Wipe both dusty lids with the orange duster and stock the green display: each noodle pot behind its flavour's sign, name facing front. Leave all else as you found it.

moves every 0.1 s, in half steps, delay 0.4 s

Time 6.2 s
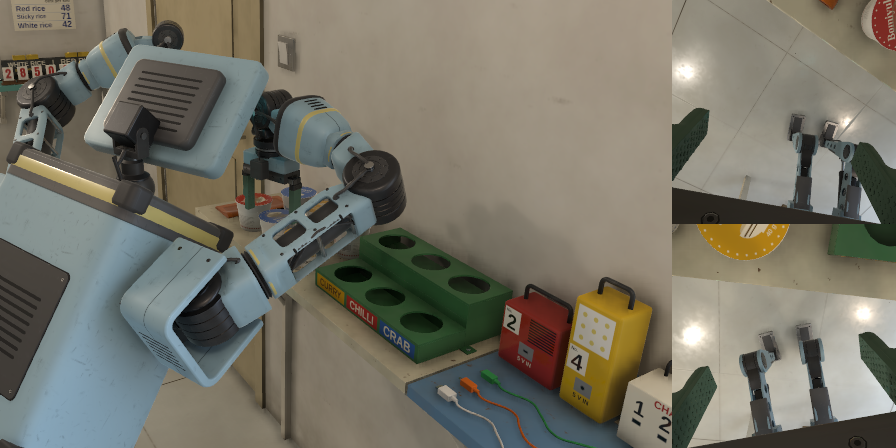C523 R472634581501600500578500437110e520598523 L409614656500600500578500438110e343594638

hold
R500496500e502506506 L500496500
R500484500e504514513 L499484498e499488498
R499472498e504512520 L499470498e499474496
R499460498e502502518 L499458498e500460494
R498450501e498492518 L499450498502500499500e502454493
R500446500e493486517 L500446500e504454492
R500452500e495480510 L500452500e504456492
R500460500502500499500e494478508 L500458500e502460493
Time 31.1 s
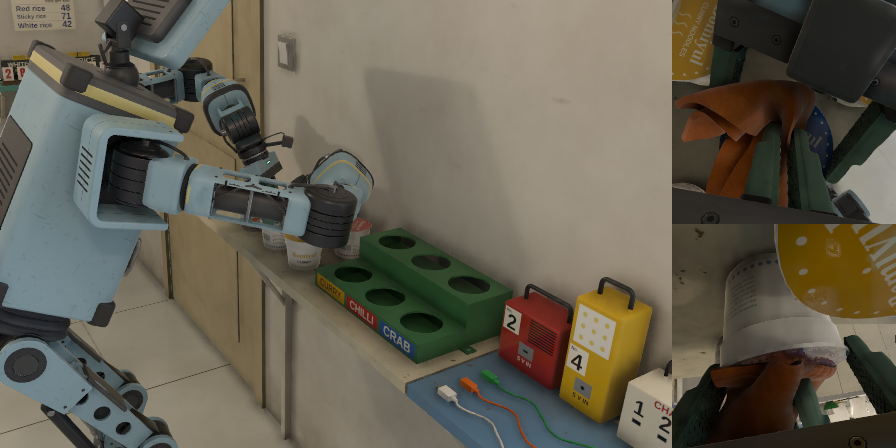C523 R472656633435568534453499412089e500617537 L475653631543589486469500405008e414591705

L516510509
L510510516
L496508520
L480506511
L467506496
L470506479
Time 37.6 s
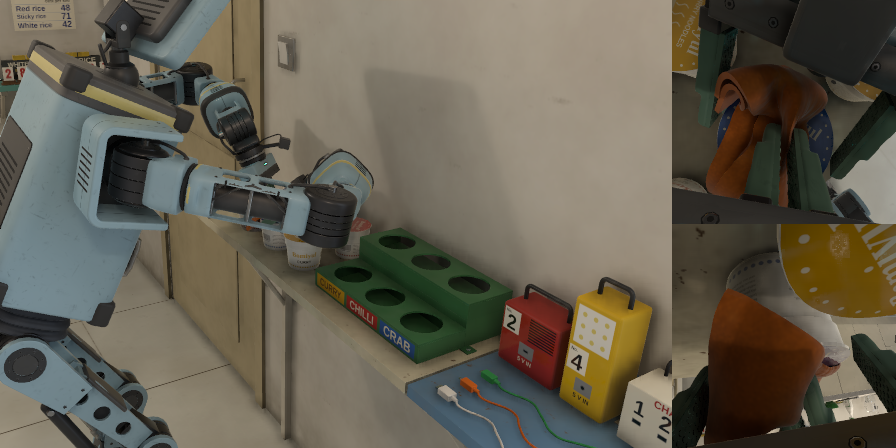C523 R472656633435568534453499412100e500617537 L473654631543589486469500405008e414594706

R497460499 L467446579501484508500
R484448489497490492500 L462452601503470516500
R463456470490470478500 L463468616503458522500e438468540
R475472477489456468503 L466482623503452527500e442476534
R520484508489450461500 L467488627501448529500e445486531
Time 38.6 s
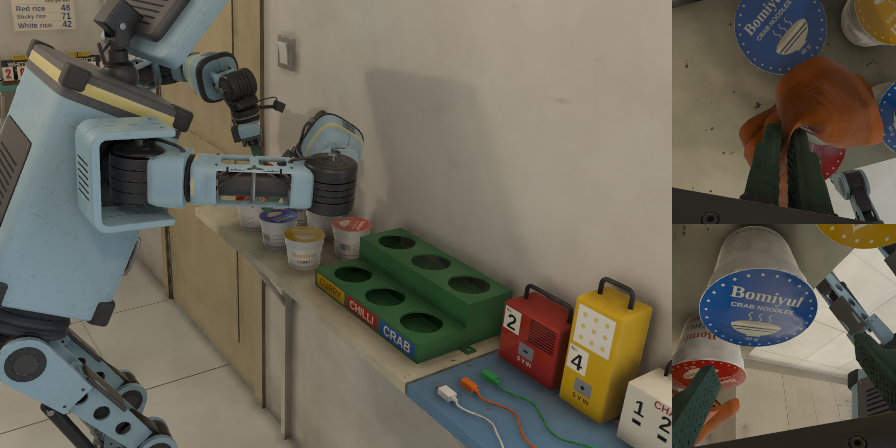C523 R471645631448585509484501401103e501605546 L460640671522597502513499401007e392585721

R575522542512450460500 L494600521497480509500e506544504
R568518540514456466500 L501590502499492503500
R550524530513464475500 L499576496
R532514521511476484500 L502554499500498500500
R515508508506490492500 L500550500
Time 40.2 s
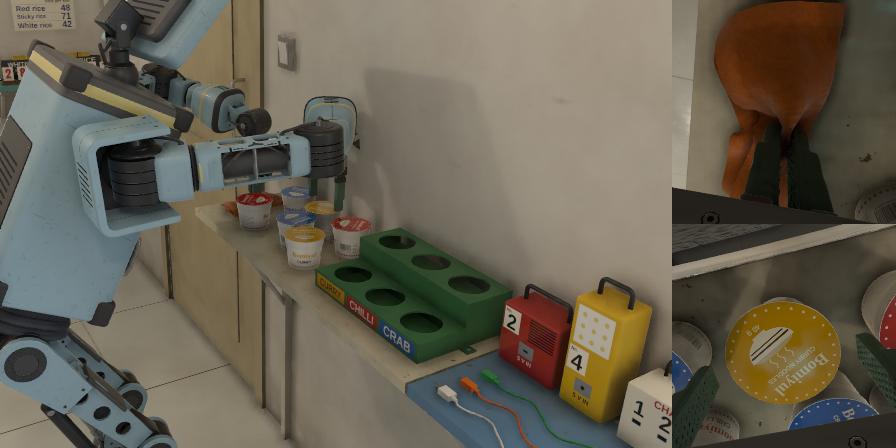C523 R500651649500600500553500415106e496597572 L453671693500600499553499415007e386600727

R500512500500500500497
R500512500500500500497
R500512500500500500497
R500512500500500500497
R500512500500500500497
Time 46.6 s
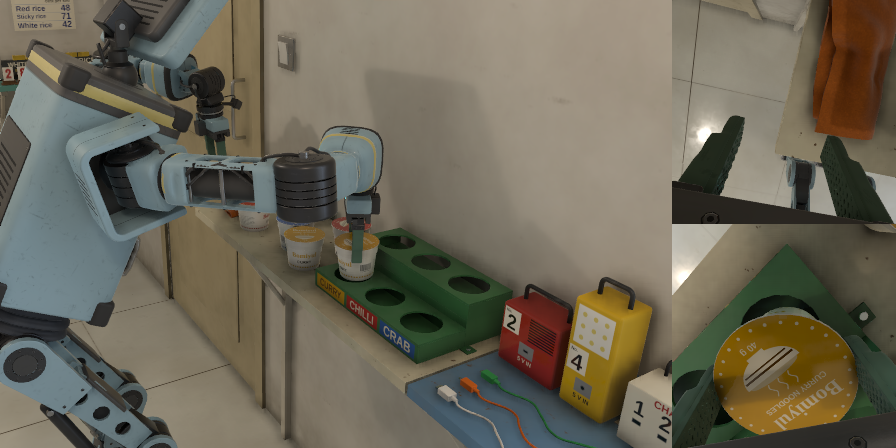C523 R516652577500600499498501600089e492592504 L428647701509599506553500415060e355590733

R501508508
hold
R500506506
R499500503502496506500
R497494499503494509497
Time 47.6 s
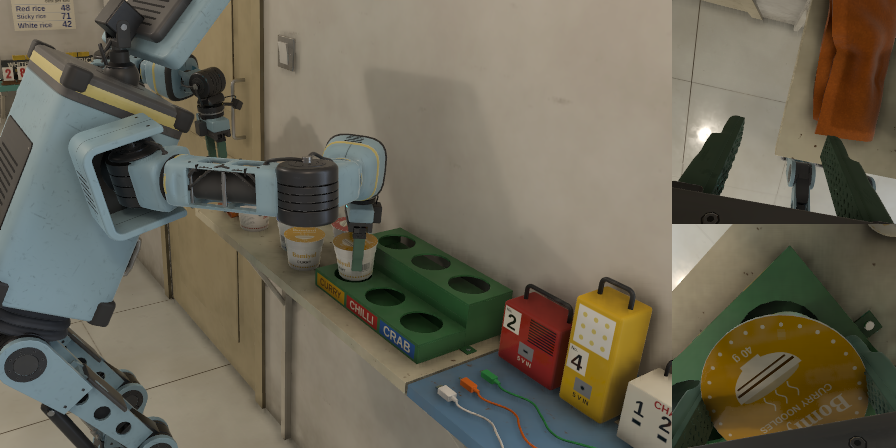C523 R516655577496600500495500600088e492594504 L428647701509599505553500415060e355591733

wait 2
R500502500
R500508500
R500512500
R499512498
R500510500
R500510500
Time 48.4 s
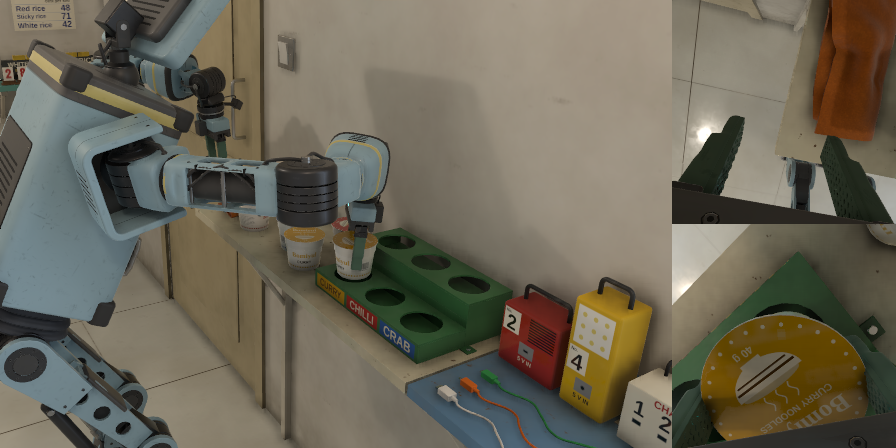C523 R515654576492600500494500600088e492594504 L428647701509599505553500415060e355590733

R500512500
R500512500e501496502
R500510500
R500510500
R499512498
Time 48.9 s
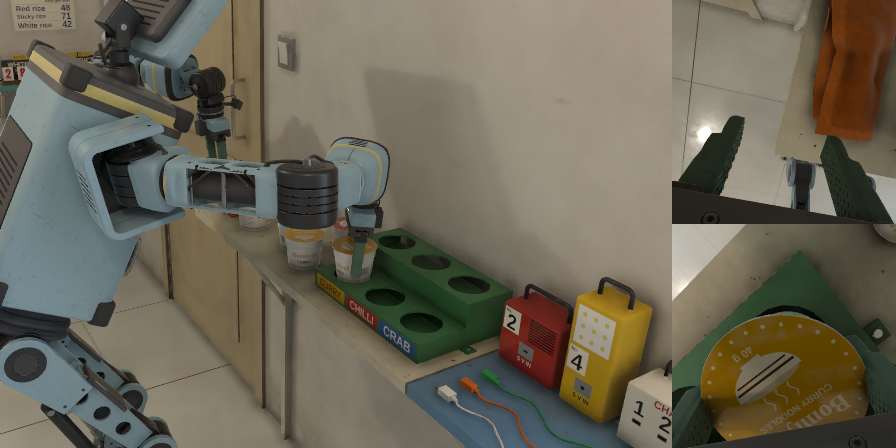C523 R515657575492600500494500600088e492595504 L428647701509599505553500415060e355590733

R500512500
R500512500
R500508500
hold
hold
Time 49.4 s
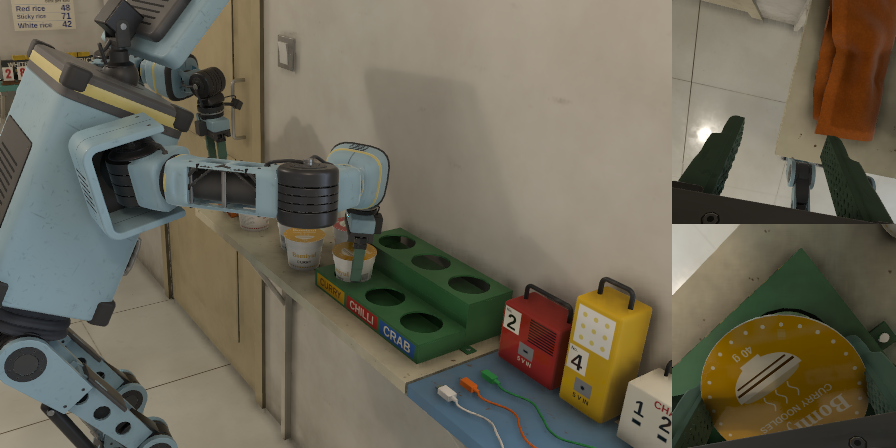C523 R515661575492600500494500600088e492595504 L428647701509599505553500415060e355590733

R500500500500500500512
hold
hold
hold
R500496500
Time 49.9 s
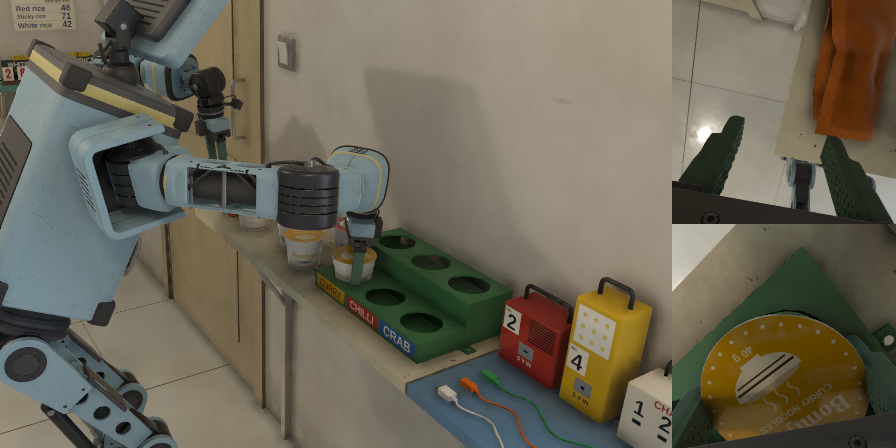C523 R515662575492600500494500600088e492596504 L428647701509599505553500415060e355590733

R500474500
R499448503500498500500
R492426515500486500500
R483420531500472500500
R471440552501456502500
R462468568501442502503e520476559
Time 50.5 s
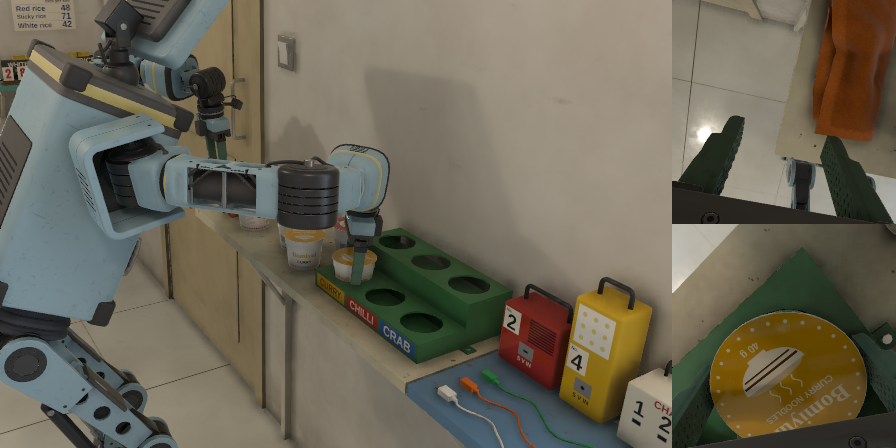C523 R515660575492600500494500600100e492595504 L428647701509599505553500415060e355590733

R459490573498438501500e522482566
R456498576500436500500e521486575
R456502576501436502500e519492576
R459498577501434502500e515492577
R459500577500434500500e512494580
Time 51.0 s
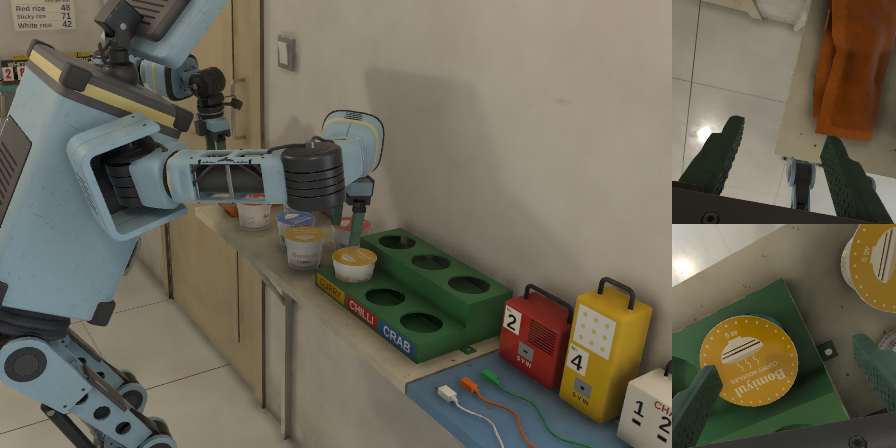C523 R509644586492600497463500593102e495589512 L428647701509599506553500415060e355590733

R458502575500436500500e509496582
R456502576502436499500e504496581
R458504575502436499503
R460512575500436500500
R462520570501440502500
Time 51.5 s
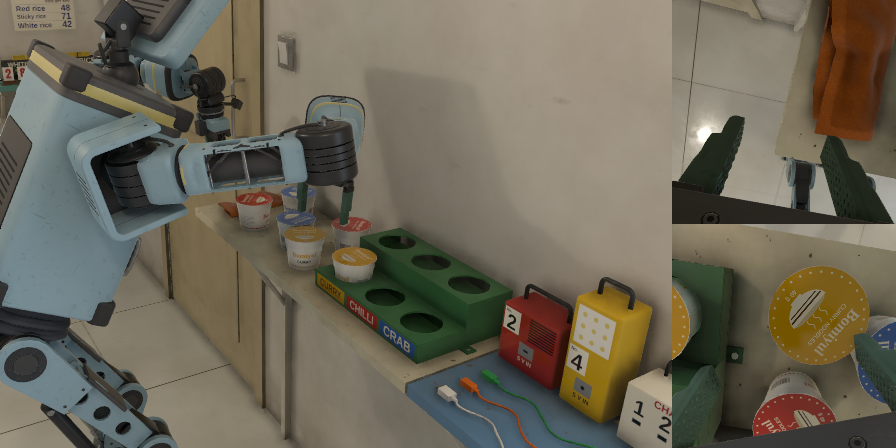C523 R497644606495600492416500554103e500586534 L428647701509599506553500415060e355590733

R472530549501450502500
R486532526502464499500
R494522508502480499500
hold
R500500500
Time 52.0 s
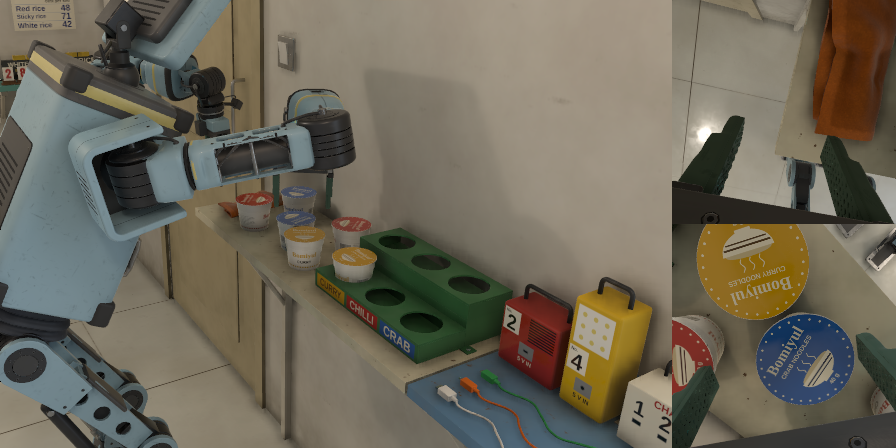C523 R486646627500600490400500496106e499587556 L428647701509599505553500415060e355591733

hold
hold
R499504498
R499510496
R500512494
R501510496500502500497
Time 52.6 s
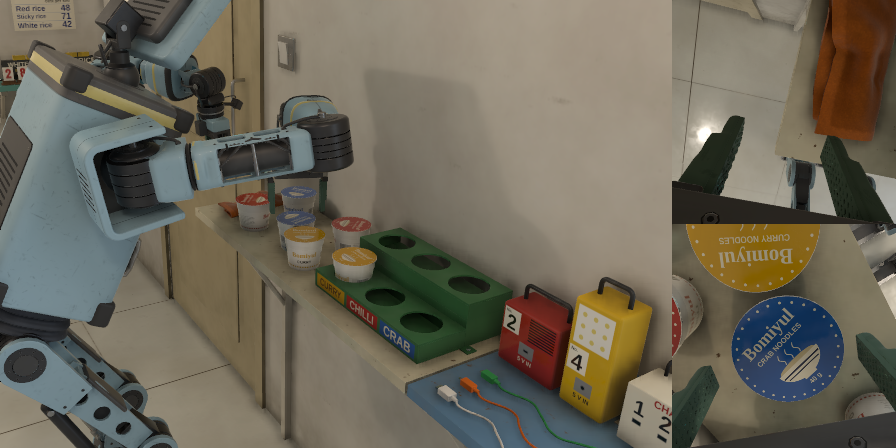C523 R484651630502600491402500479106e499590560 L428647701509599505553500415060e355591733

R501510497
R499512498
R500512500500500500497
R500512500
R500512500500500500497
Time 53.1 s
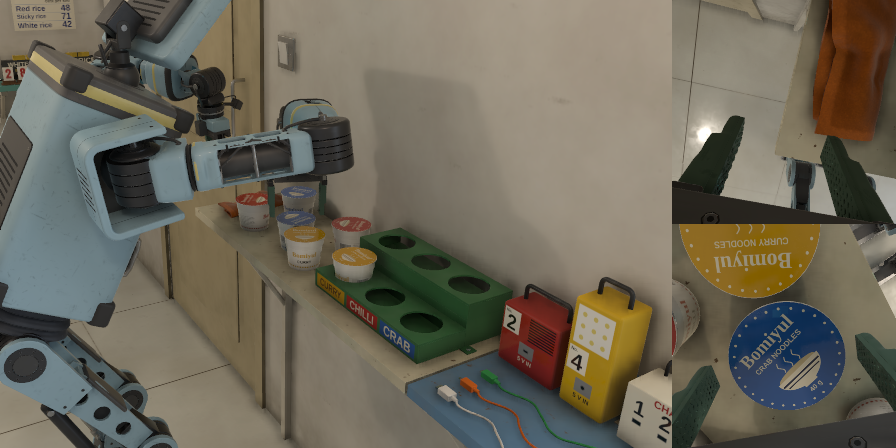C523 R484652629502600491402500480105e499591559 L428647701509599505553500415060e355591733

R500512500
R500510500500500500497
R500510500
R500508500500500500497
hold
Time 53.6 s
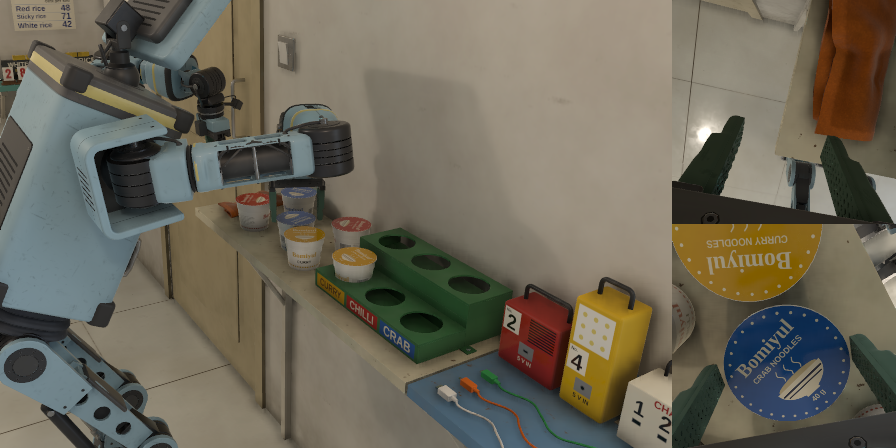C523 R484656629502600491402500480097e499593559 L428647701509599505553500415060e355591733

R500502500500500500497
hold
R500500500500500500497
R500488500
R500460500500498500497
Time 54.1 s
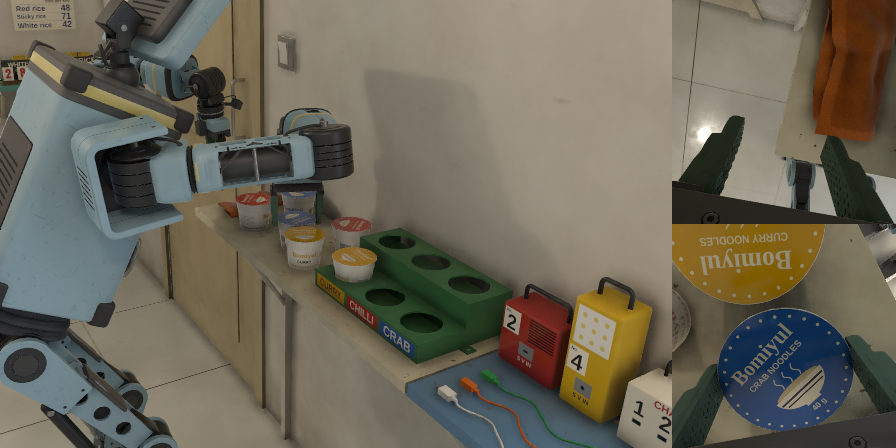C523 R484658629502600491402500480091e500594559 L428647701509599505553500415060e355591733

R503426501500492500500e494454496
R502398499500482500500
R510390486500472500500
R530406452498468501500
R548436423500466500500
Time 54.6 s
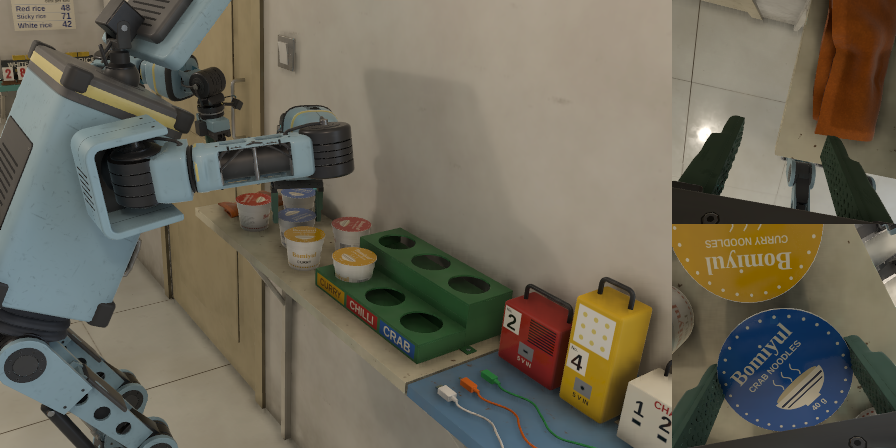C523 R484654629502600491402500480089e499592559 L428647701509599505553500415060e355591733

R560470402500466500500
R565494392500466500500
R567500391500468500500e493516386
R567500391498468501500e485514393
R567500391498466501500e479516400
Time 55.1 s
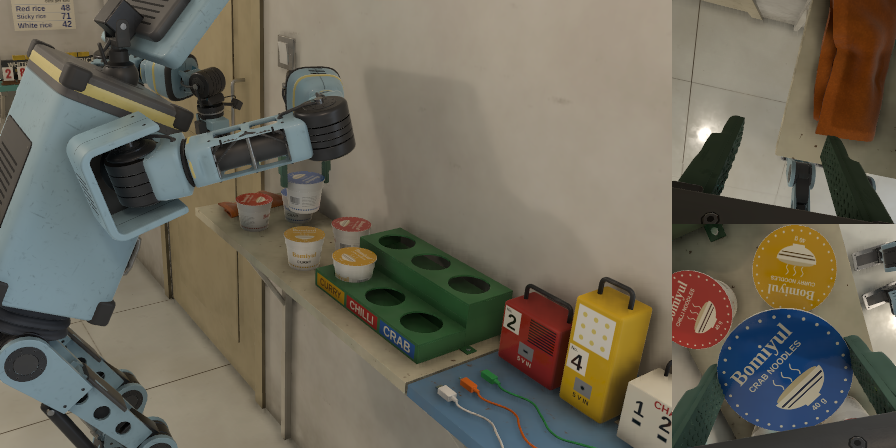C523 R488631622504600492409500459089e499581548 L428647701509599505553500415060e355590733

R567500391500466500500
R567500391499466498500
R565502392499466498500
R565500394500468500500
R567500391498468501500
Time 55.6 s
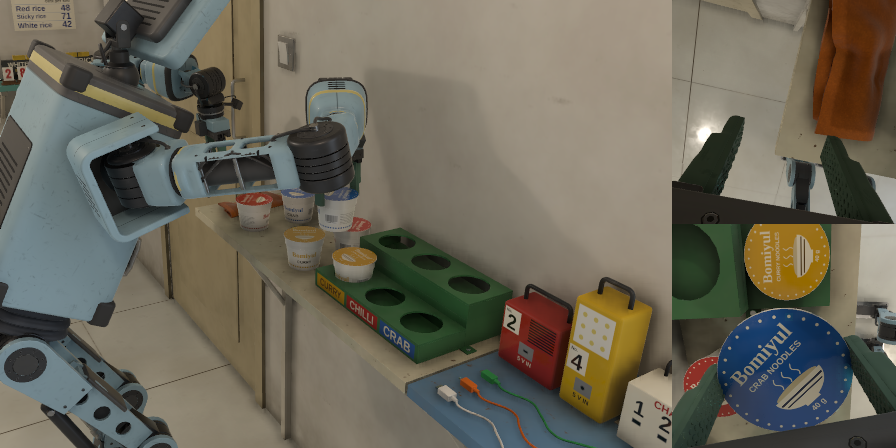C523 R508629590506600493428500430089e496585518 L428647701509599505553500415060e355591733

R567500391497466499500
R567500391499466498500e465510453
R567500391500466500500e471506463
R560512397500466500500e475508470
R552540411497466499500
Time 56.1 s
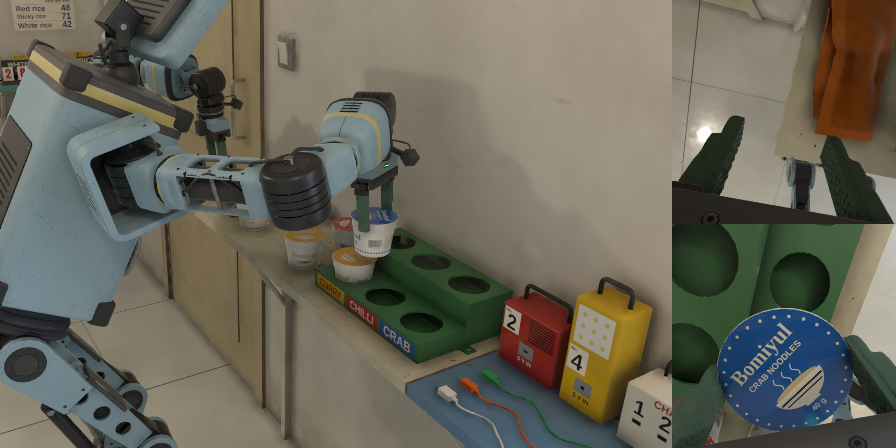C523 R526629561508600496453500412089e487592496 L428647701509599505553500415060e355590733

R541560433497470499500
R521570468500476500500
R506556492500482500500
R500528500
hold
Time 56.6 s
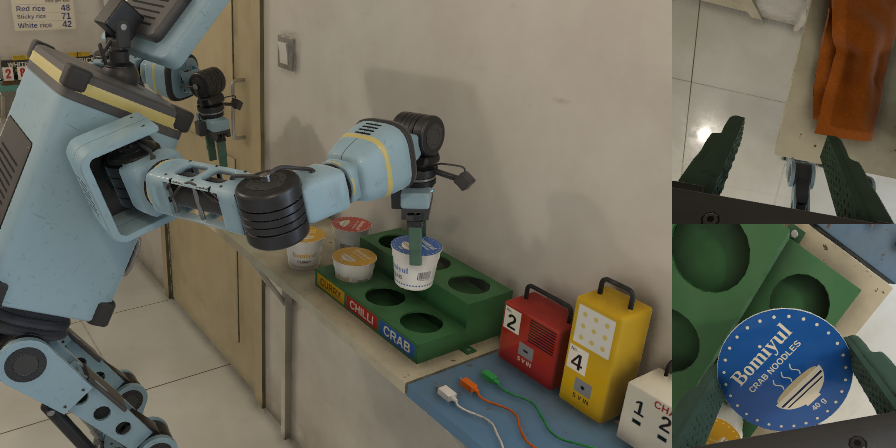C523 R543633533509600499483500401089e480595486 L428647701509599505553500415060e355590733

hold
R499512503
R499526504
R501536502
R501538502
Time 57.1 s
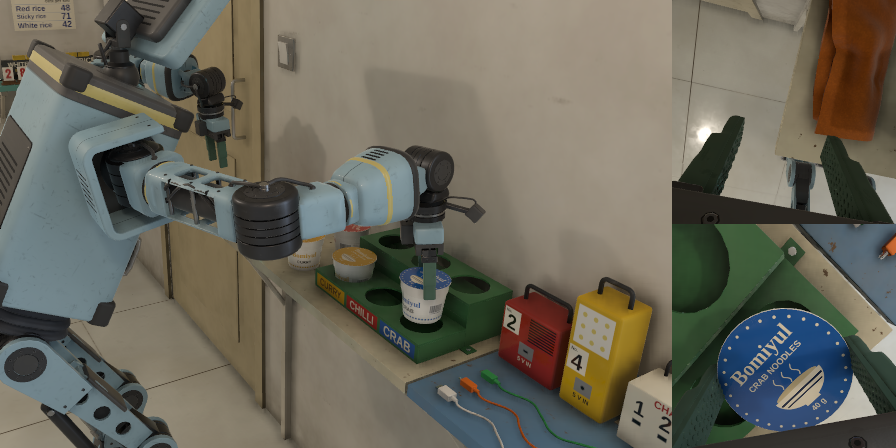C523 R546644528509600500496500400089e478598484 L428647701509599505553500415060e355590733

R500534500
R500528500
R500520500
R500514500
R500508500
